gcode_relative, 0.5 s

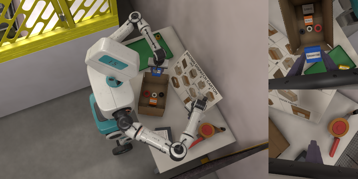R 481 -279 167, 0 0 -100, 34 -94 0, 0. L 379 88 239, 3 7 -100, -88 47 0, 57. Base. Camera 3 -551 1664, 12 37 -92, 94 -33 -1

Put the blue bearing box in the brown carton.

T2 G91 G1 X-5.8 Y-24.7 Z-1.2 A0.1 B0.1 C-0.9 S47.4
